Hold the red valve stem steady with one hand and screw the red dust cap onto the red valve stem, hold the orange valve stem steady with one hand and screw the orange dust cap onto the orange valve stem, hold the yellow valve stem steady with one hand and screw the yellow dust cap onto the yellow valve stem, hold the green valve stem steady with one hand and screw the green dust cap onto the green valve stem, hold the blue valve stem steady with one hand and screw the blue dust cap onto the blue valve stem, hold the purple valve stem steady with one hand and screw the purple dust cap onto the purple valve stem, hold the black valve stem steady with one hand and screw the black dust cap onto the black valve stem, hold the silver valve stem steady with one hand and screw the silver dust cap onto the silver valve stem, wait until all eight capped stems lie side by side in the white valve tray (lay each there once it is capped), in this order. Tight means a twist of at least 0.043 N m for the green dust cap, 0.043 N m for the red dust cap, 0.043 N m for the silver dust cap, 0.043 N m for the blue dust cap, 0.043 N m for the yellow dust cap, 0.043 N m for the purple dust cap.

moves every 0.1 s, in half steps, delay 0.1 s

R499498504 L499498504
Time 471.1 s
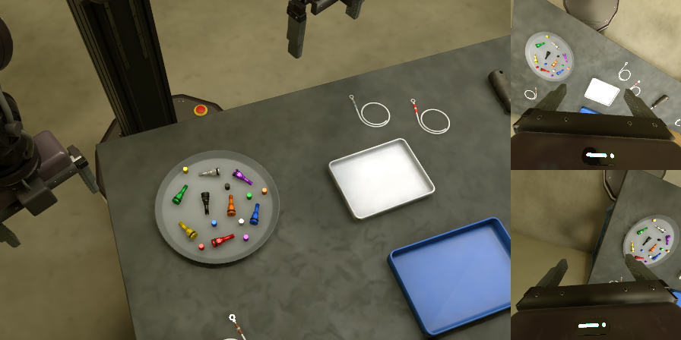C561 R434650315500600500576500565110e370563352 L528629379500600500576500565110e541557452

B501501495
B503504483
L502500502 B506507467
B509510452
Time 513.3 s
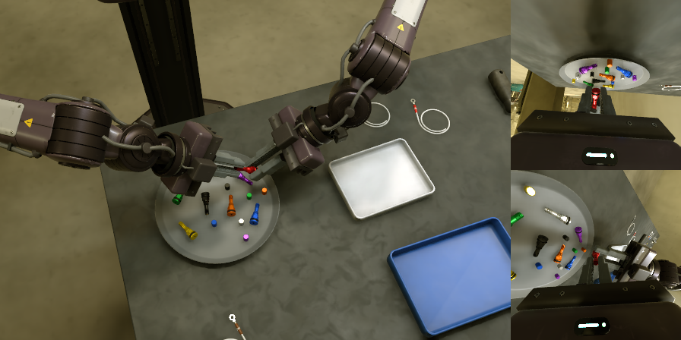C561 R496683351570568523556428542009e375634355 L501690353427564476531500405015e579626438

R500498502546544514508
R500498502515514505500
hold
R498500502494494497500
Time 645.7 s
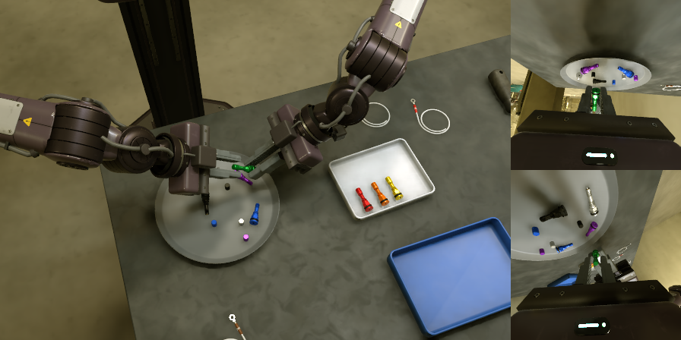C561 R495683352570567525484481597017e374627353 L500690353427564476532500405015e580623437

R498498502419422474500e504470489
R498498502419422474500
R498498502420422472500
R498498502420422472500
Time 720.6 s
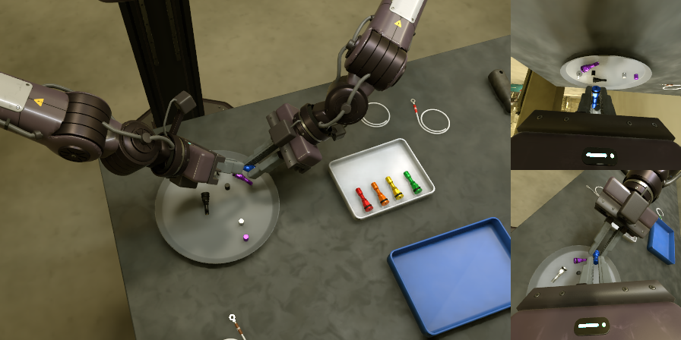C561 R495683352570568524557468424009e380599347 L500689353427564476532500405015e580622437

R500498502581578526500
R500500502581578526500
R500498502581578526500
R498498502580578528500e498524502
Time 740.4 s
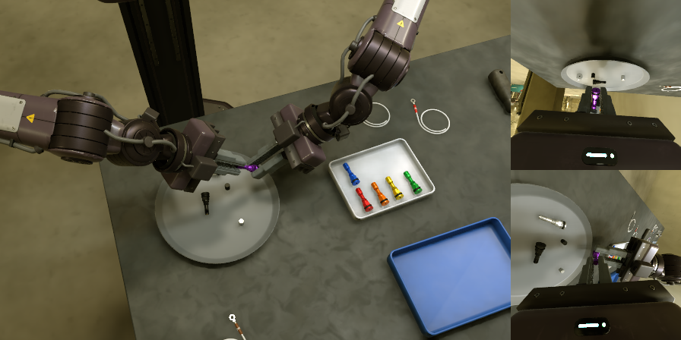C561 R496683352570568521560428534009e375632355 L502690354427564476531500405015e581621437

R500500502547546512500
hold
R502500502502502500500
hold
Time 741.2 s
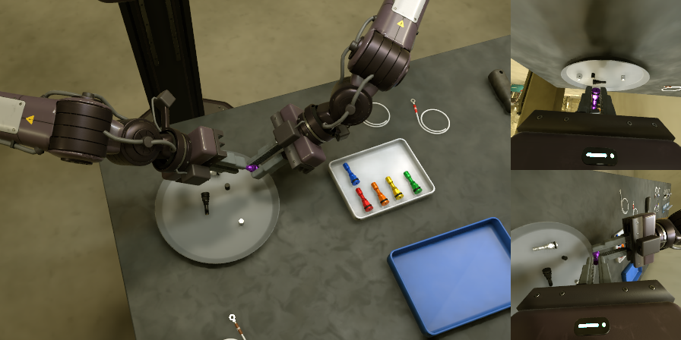C561 R496683352570569520569428505009e375633355 L502690354427564476531500405015e581621437

hold
hold
hold
R498498502494494497500
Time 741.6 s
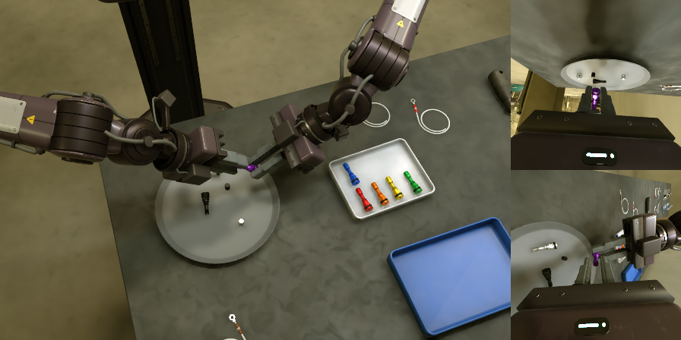C561 R496683352570568521569428505017e375633355 L501690354427564476531500405015e581621437

R498498502465464490500
R498498502434434480500
R500498500421424476500
R498498502419422476500e500472488
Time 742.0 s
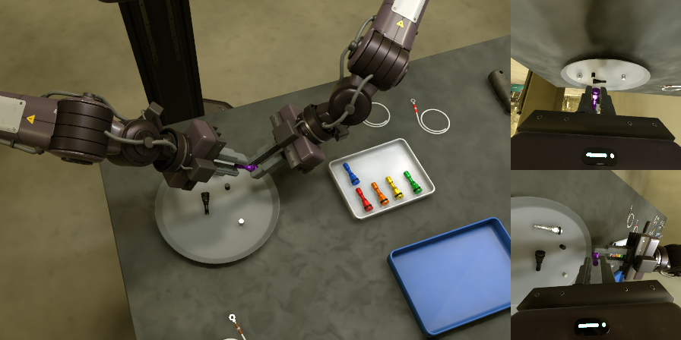C561 R497683352570568521546434560017e375631354 L501690354427564476531500405015e580621437

R498498502417422475500
R498496502417422475500
R497498504419422477500
R498498502419422477500
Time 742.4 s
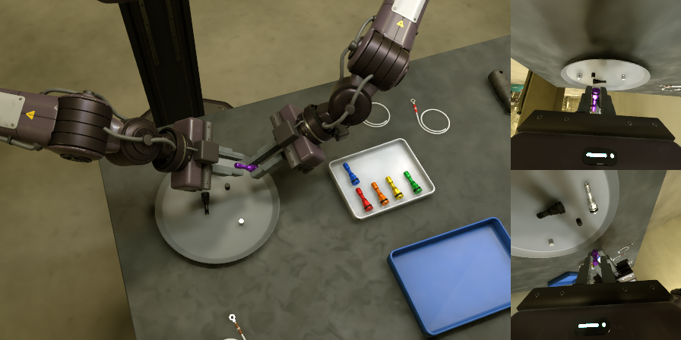C561 R496683353570568521486484598017e374625352 L501690354427564476531500405015e581621437

R498498500419420477500e504472491
R498498500419420477500
R498498502419422476500
R495498503419422476500e503472492
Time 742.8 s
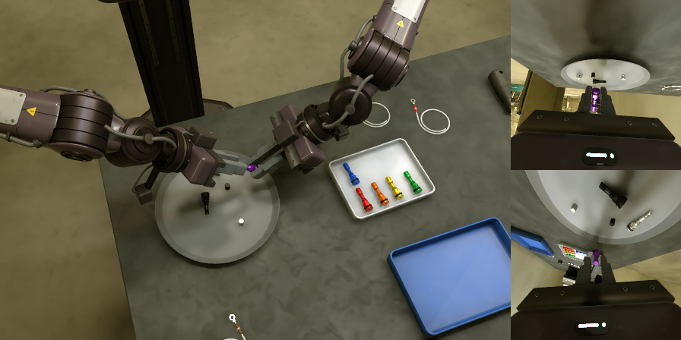C561 R496683352570568521437546562017e375619350 L501690354427564476531500405015e581621437

R496498501419422476500
R498498502419420476500
R500498502419420476500
R498498500417422475500
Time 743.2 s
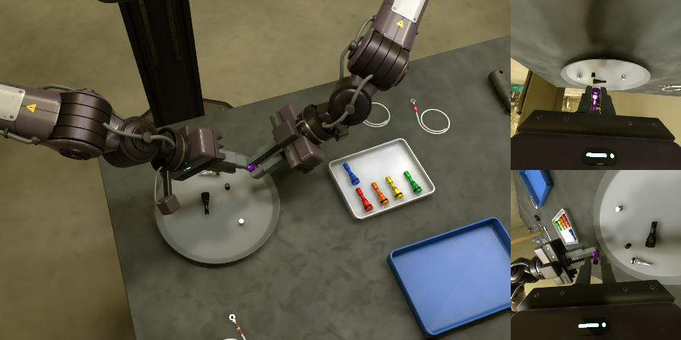C561 R496682352570568522435573480017e375613349 L501690354427564476531500405015e581621437

R498498502417422475500e512470492
R498496502419422476500
R498498502419422477500
R498500502419422477500
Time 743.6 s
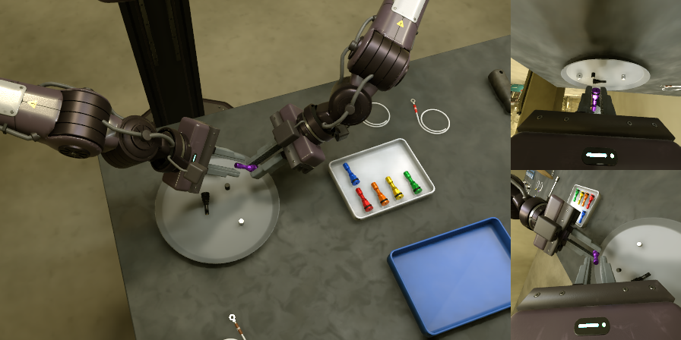C561 R496682352570568521482545413017e377607348 L501690354427564476531500405015e581621437

R500498502419420476500
R500498502419420476500
R498498502419422476500e515466495
R498498502425428479483
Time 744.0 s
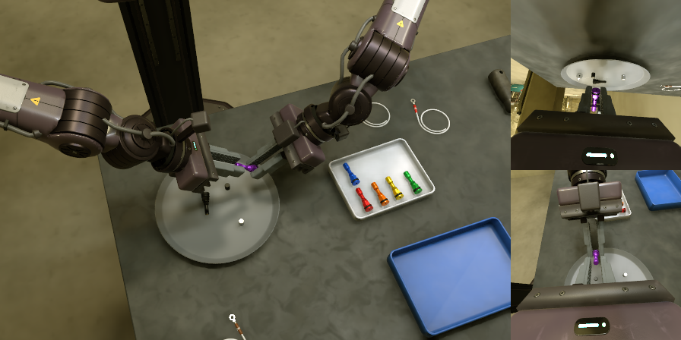C561 R496682352570568521543483411017e379601347 L501690354427564476531500405015e580621437

R498498502453456488500
R498500502485484495500
hold
hold
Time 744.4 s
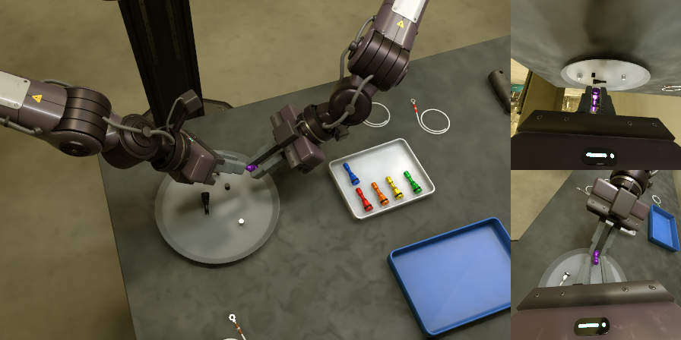C561 R496682352570568521558463427010e380598347 L501690354427564476531500405015e580620437

hold
R500498502506506501500
R500498502535534510500
R500500502566564520500
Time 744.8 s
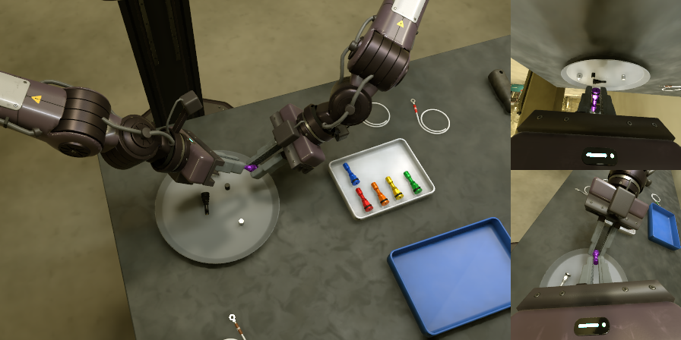C561 R496682352570568521549475417009e380600347 L501690354427564476531500405015e580620437

R497500504579576522500
R497500504581580523500
R498500502581578524500
R500498502581578523500e500522500
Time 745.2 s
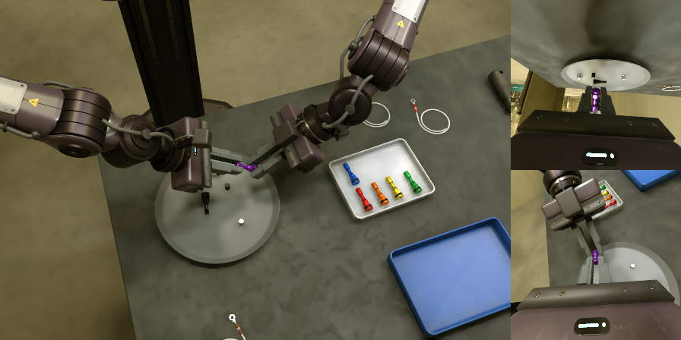C561 R496682352570568521492537407009e377607348 L501690354427564476531500405015e580620437

R500498502581578523500
R499498504581578523500
R499498504581578523500
R497500504581578524500
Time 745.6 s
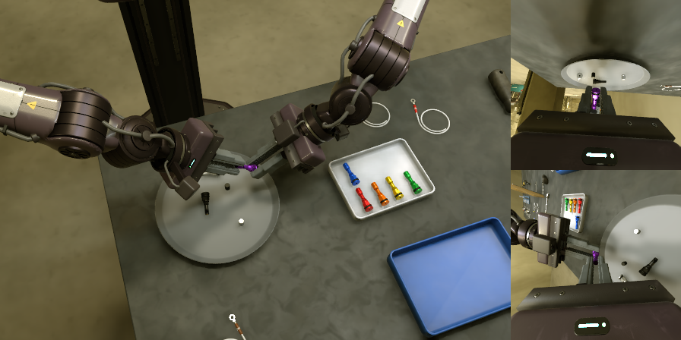C561 R496682352570568521440572466009e375612349 L501690354427564476531500405015e581621437

R500500502581578524500
R500500502581578523500e499524504
R499498504581580523500
R499498504581580523500
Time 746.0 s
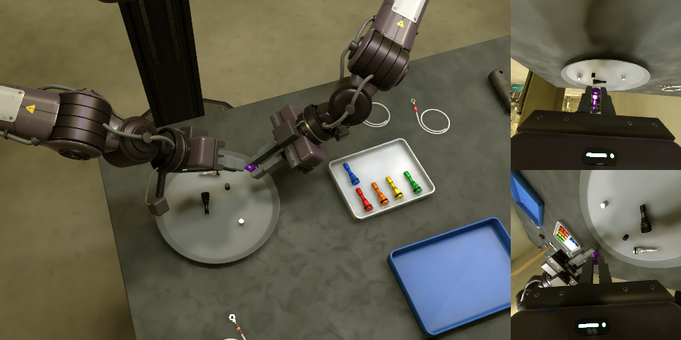C561 R496682352570569520433554551009e374618350 L501690354427564476531500405015e581621437

R499498504581578523500
R500498502583578523500e503522505
R500498502581578523500 L498498500500498500500
R500500502581578523500
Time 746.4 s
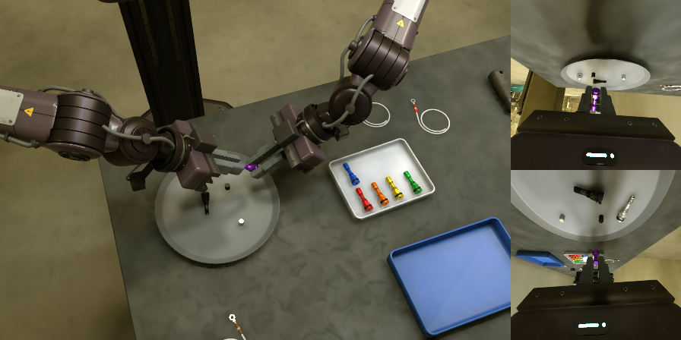C561 R496682352570568521476495597009e374623352 L501690354427564476531500405015e581621437

R499500504581578523500
R499500504581580523500e505522505
R500500502581580524500
R500498502583578523500
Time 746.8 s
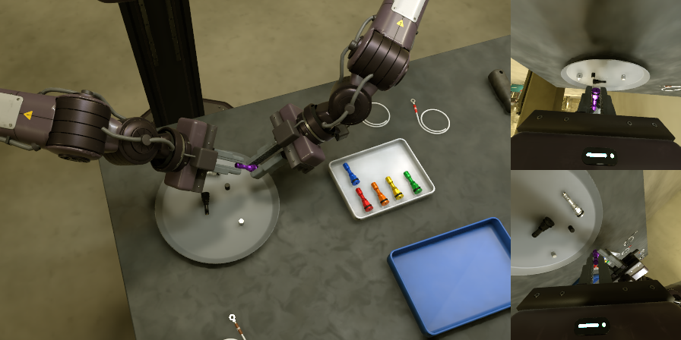C561 R496682352570569521538440570009e374629353 L501690354427564476531500405015e581621437

R500498502581578523500
R499500504575574521514
R500500502547546512508
hold
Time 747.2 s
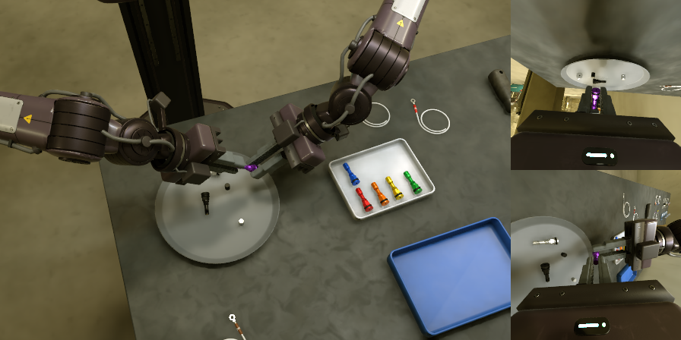C561 R496682352570568521568427507009e374634355 L501690354427564476531500405015e581621437

hold
hold
hold
R498498502494494499500
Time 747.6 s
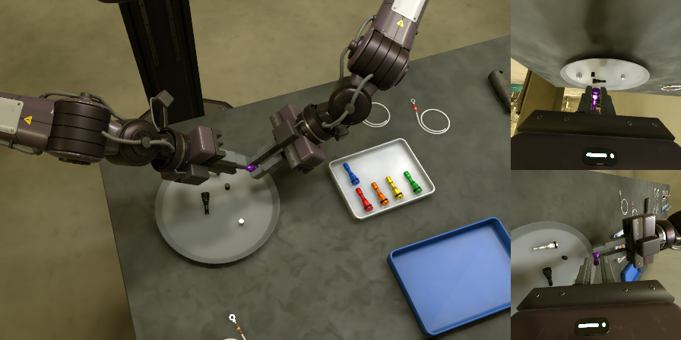C561 R496682352570568521568427506017e374634355 L501690354427564476532500405015e581621437

R498498502465466490500e501482492
R500498502434436480500
R498498502421424478500
R498498502419422477500
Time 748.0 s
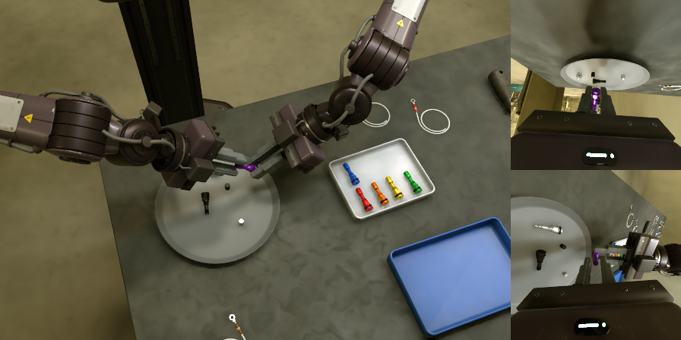C561 R496682352570568521546434560017e374630354 L501690354427564476532500405015e581621437

R498498502419422476500
R498500502419420476500e502470488
R500498502417420475500
R500498500417422475500
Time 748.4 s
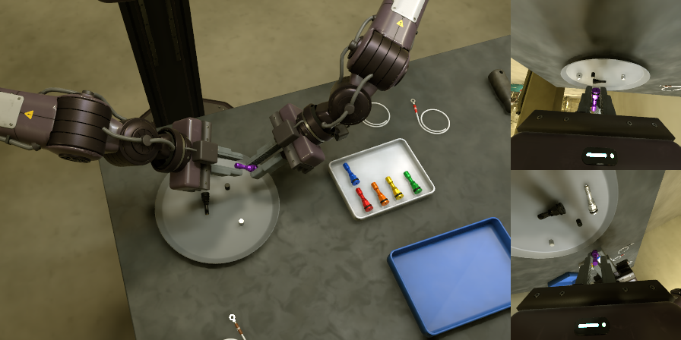C561 R496682352570568521486484598017e374624352 L501690354427564476532500405015e581621437

R498500502419422477500
R498498502419422477500
R498498502419420476500
R498500502419420476500e506470491
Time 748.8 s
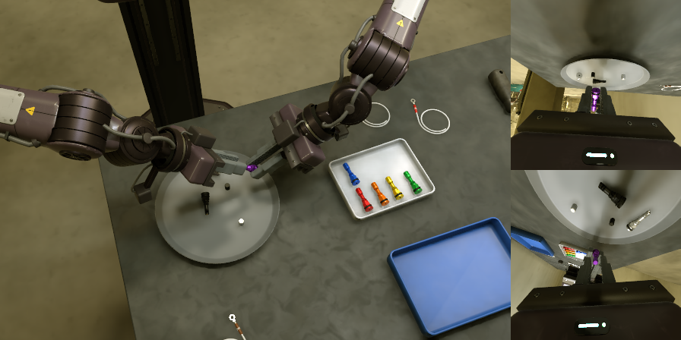C561 R496682352570568521436546562017e374619350 L501690354427564476532500405015e581621437

R498498502419422476500
R500498502417422475500
R498498502417422475500
R498498502419422477500
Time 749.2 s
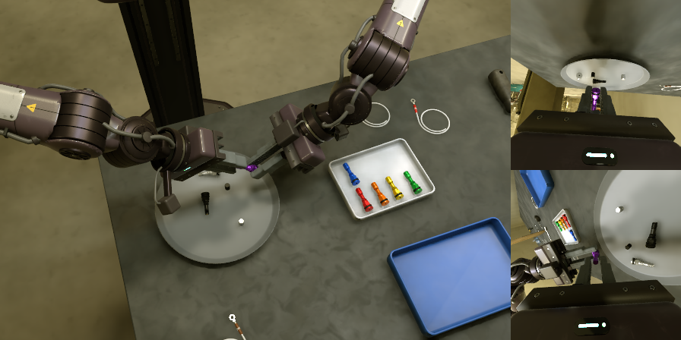C561 R496682352570568521435573480017e375613349 L501690354427564476532500405015e581621437

R498498502419422477500
R500498502419420476500e514472492
R500498502419420476500
R500500502419422476500
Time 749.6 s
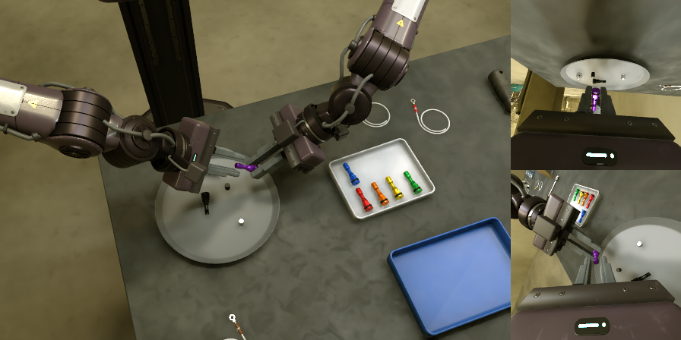C561 R496682352570568521482545413017e377607348 L501690354427564476532500405015e580621437

R498500502419422476500
R498498502419422477500e513470494
R498498502419422477500 Le499498492
R500498502425426479483
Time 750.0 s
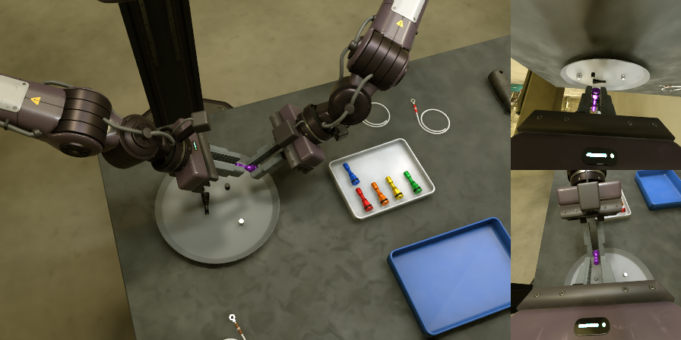C561 R496682352570568521542484411017e379601347 L501690354427564476532500405015e581621437

R498498502454454486500
R498500502485484495500
hold
hold
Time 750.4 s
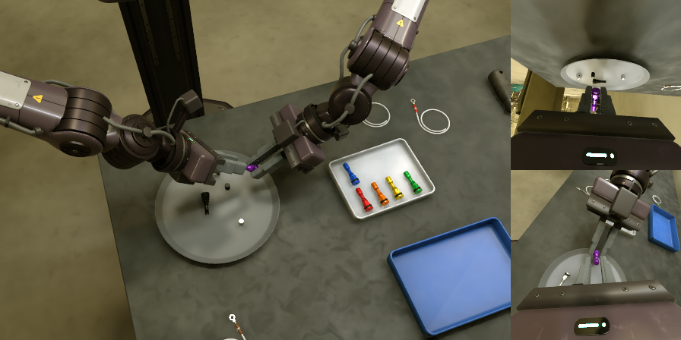C561 R496682352570568521558463427010e380599347 L501690354427564476532500405015e581620437

hold
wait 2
R498498502535534510500
R498498502570568520500
R498500502581578523500
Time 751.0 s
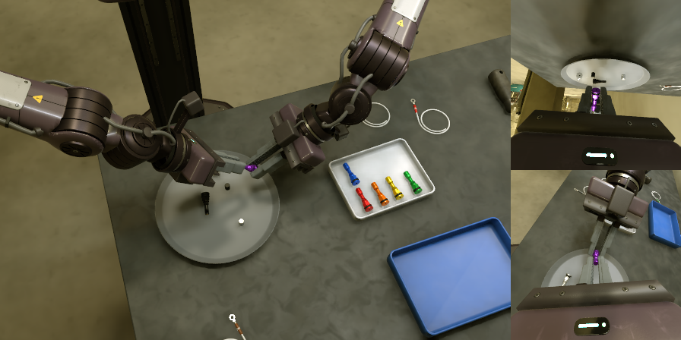C561 R496682352570568521544482412009e379602347 L501690354427564476531500405015e581620437

R498500502581580523500e491526503
R497500504581580524500
R499498504581578524500 L500498502
R499498504581578523500
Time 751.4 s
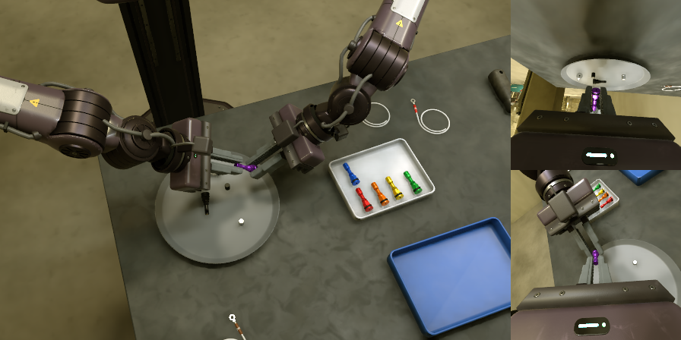C561 R496682352570568521484544412009e377608348 L501690354427564476531500405015e581621437

R498498502581578523500
R497498504581578524500
R499500504581578524500e497518504
R499498504581578523500
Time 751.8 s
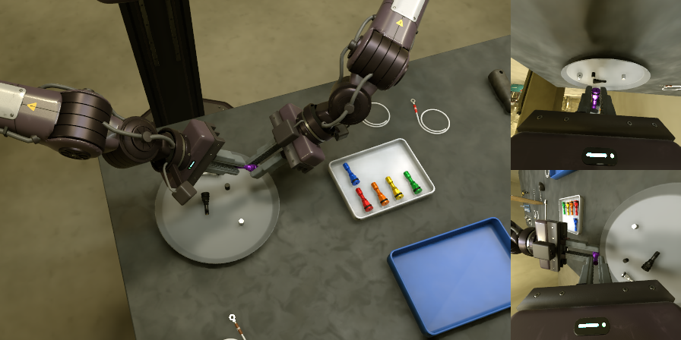C561 R496682352570568521436573477009e375614349 L501690354427564476531500405015e581620437

R499498504581578523500
R499498504581578524500
R500498502581578524500
R500498502581578523500
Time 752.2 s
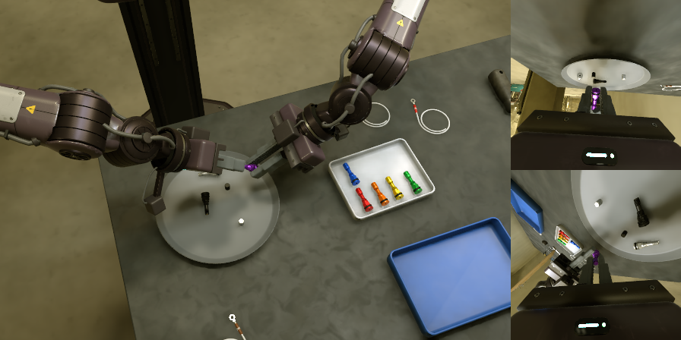C561 R496682352570569521436548560009e374620350 L501690354427564476531500405015e581620437

R499498504581580523500e499522506
R499498504581578523500
R500498502581578523500
R500498502581578523500
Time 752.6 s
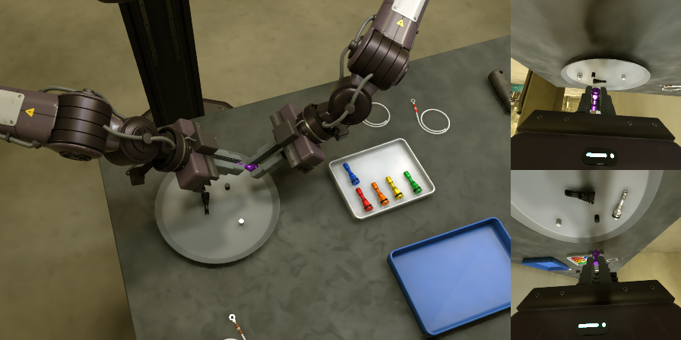C561 R496683352570568521484487598009e374625352 L501690354427564476531500405015e581620437

R500498502581578523500e501520506
R498498502581578523500
R498498502581578523500
R500498502581580523500
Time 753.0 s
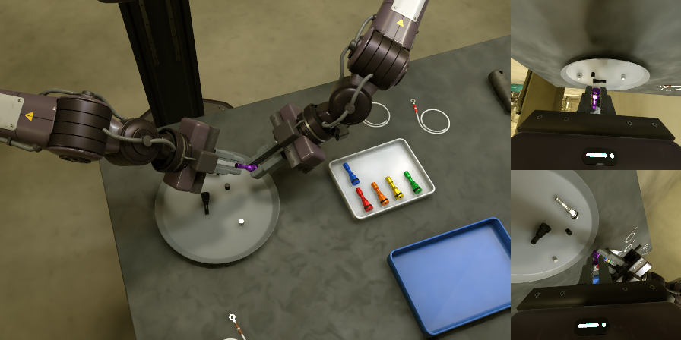C561 R496682352570568521544436563009e374630354 L501690354427564476532500405015e581620437

R500498502575574521515
R500498502547544512508
R498498502515514505500
R498498502502502500500
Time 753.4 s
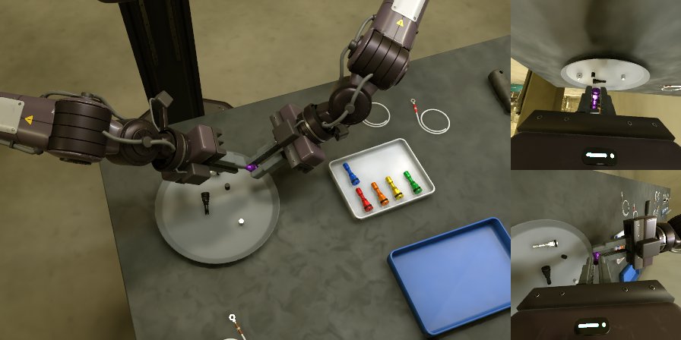C561 R496682352570568521569428506009e375634355 L501690354427564476532500405015e581620437

hold
hold
hold
hold
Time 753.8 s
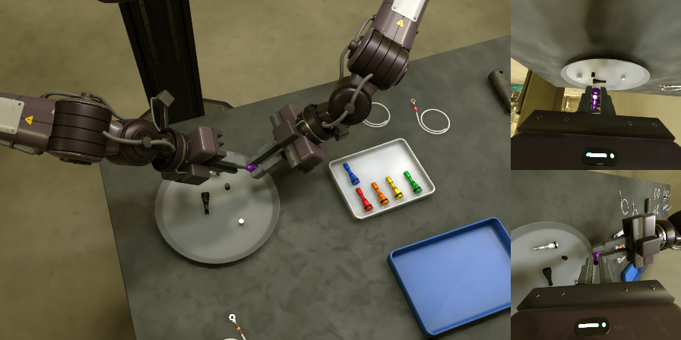C561 R496682352570568521569428506017e375634355 L501690354427564476532500405015e581620437

R498500502494494499500
R498500502465466490500e501484492
R500498502434436480500
R498498502421424476500
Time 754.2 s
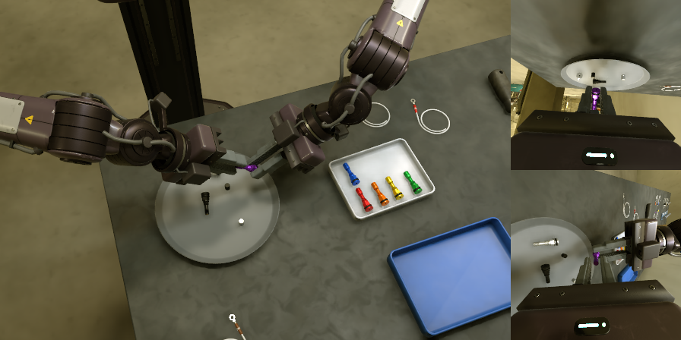C561 R496683352570568521561427532017e374631354 L501690354427564476532500405015e581620437

R498498502419422476500
R498498502419422477500e502472488
R500498502419422477500
R500498502419420476500
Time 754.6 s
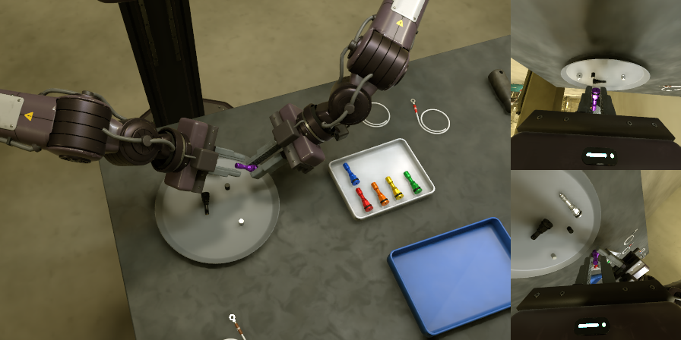C561 R496682352570568521510462592017e374626352 L501690354427564476532500405015e581620437

R498500502419420476500
R498498500419422476500e504472491
R498498502419422476500
R498498502417422475500
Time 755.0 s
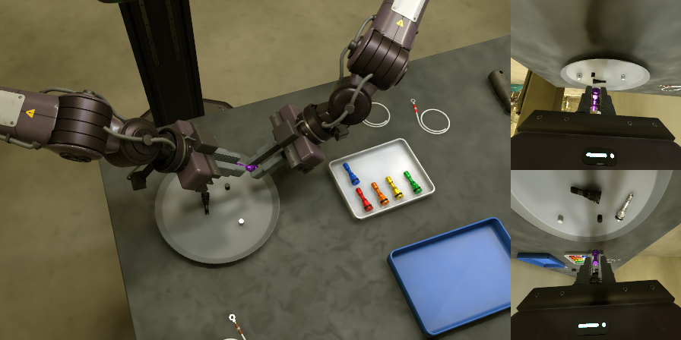C561 R496682352570568521451524584017e374620351 L501690354427564476532500405015e581620437

R500498502417422475500
R498500502419422477500
R498500502419420477500e510472492
R500498502419420476500
